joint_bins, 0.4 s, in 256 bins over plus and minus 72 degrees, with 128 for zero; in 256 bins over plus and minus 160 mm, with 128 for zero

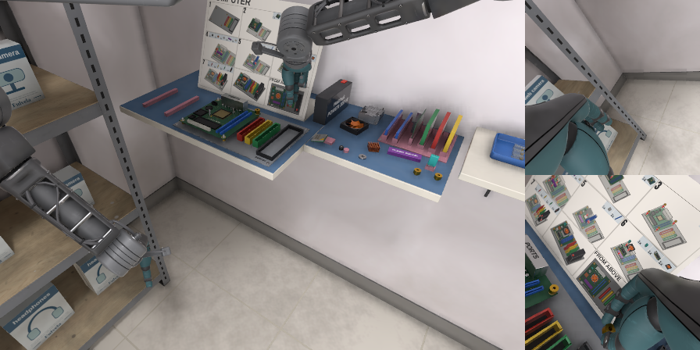R joints 48 62 -95 122 8 -62 91, 407 -225 979, 0 -1 -100, 100 -6 0, 7, tips 15 36 124, 24 59 125, 6 58 125, -10 42 56. L joints -9 7 -83 44 -47 -63 145, 75 111 632, -1 0 -100, -88 -48 1, 96, tips 15 12 123, 21 -106 124, 4 -106 125, -13 -107 122. Torso joints 577. Camera -371 -267 1364, 76 11 -64, 15 -99 0

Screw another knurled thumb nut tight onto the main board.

135 102 129 111 138 128 115 0 128 128 128 128 128 128 128 128 128 128 128 128 128 128 128 127 128 128 128 255 128 128 128 128 128 128 128 128 128 128 128 128 128
